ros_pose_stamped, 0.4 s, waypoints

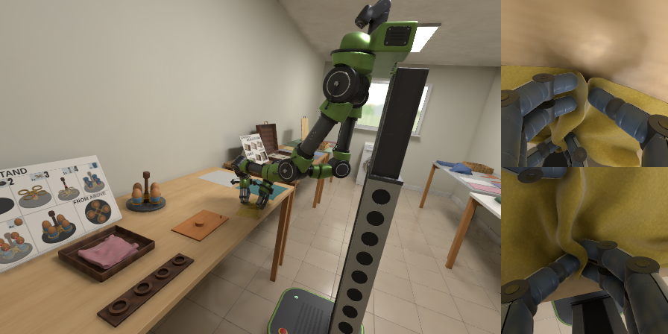R 416 -8 839, 16 -11 -98, -11 -99 9, 0, tips 0 -11 146, 12 3 147, -12 2 147. L 508 -15 837, -20 6 -98, 11 -99 -9, 9, tips 0 12 140, 12 -14 143, -12 -14 143. Base. Camera 2 1130 1381, 39 -88 -26, -90 -43 11
right_pose: {position: {x: 0.4164, y: -0.0079, z: 0.8391}, orientation: {x: 0.994, y: -0.052, z: 0.083, w: 0.051}}
right_gripper: {position: 0.0000}
right_thumb: {thumb_x: 0.0000, thumb_y: -0.0113, thumb_z: 0.1455}
right_index: {index_x: 0.0115, index_y: 0.0027, index_z: 0.1472}
right_middle: {middle_x: -0.0115, middle_y: 0.0022, middle_z: 0.1466}
left_pose: {position: {x: 0.5081, y: -0.0154, z: 0.8369}, orientation: {x: -0.993, y: -0.061, z: 0.098, w: 0.037}}
left_gripper: {position: 0.0087}
left_thumb: {thumb_x: 0.0000, thumb_y: 0.0116, thumb_z: 0.1404}
left_index: {index_x: 0.0115, index_y: -0.0145, index_z: 0.1432}
left_middle: {middle_x: -0.0115, middle_y: -0.0140, middle_z: 0.1433}
base: {forward: 0.0000, left: 0.0000, turn_left: 0.000}

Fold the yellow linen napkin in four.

right_pose: {position: {x: 0.4157, y: -0.0082, z: 0.8369}, orientation: {x: 0.994, y: -0.052, z: 0.083, w: 0.051}}
right_thumb: {thumb_x: 0.0000, thumb_y: 0.0133, thumb_z: 0.1323}
right_index: {index_x: 0.0115, index_y: -0.0178, index_z: 0.1358}
right_middle: {middle_x: -0.0115, middle_y: -0.0174, middle_z: 0.1363}
left_pose: {position: {x: 0.5084, y: -0.0155, z: 0.8375}, orientation: {x: -0.993, y: -0.058, z: 0.097, w: 0.036}}
left_gripper: {position: 0.0328}
left_thumb: {thumb_x: 0.0000, thumb_y: 0.0255, thumb_z: 0.1456}
left_index: {index_x: 0.0115, index_y: -0.0236, index_z: 0.1466}
left_middle: {middle_x: -0.0115, middle_y: -0.0239, middle_z: 0.1468}
base: {forward: 0.0001, left: 0.0001, turn_left: 0.000}
